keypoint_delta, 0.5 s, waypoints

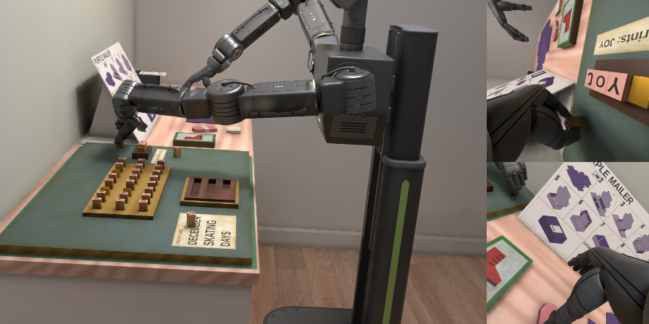R -125 425 2007, 0 100 0, -100 0 0, 81, tips 13 -10 103, 18 89 104, 3 90 105, -11 90 102, -24 88 86. L -331 501 1737, -50 85 18, -33 0 -94, 6, tips 12 -27 105, 13 -54 105, 5 -37 63, -8 -34 56, -18 -33 50. Base. Camera 1343, 2 30 95, 100 -6 0

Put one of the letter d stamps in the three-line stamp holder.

R500500500500500500500499500 L502470499501501504497501493t502488496i502511497m500500495r500500496l502500496 B500500500
